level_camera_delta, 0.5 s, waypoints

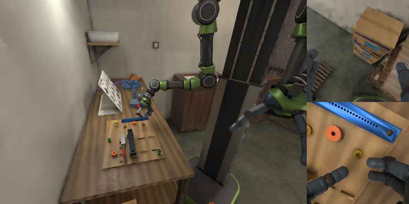R -55 548 831, -9 99 -8, 72 12 69, 27, tips 0 -23 129, 12 21 130, -12 22 131. L 283 237 265, -46 77 -44, -69 0 73, 126, tips 0 75 145, 12 -74 147, -12 -74 147. Base. Camera 618, 1 45 89, 100 -2 0

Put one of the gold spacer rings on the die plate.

R497540497500500500501t500499500i500500500m500499500 L500500500 B500500500
